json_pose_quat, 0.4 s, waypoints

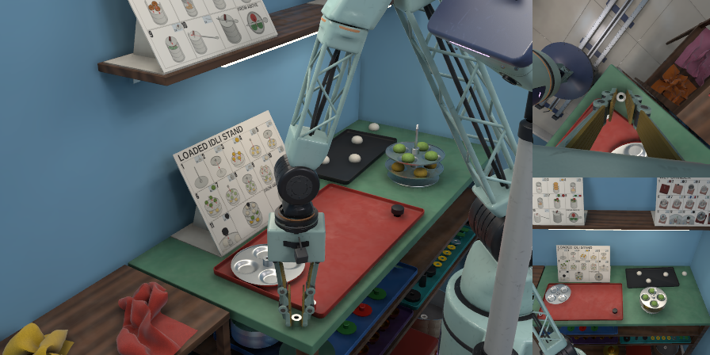R 394 291 849, 0 0 -100, 86 51 0, 23. Camera -175 1226 1715, 51 -74 -43, -83 -56 -2
{"arm": {"position": [0.394, 0.291, 0.849], "rotation": [0.001, 0.495, 0.869, 0.000], "gripper": 0.023}}

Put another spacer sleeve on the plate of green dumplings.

{"arm": {"position": [0.395, 0.279, 0.870], "gripper": 0.000}}
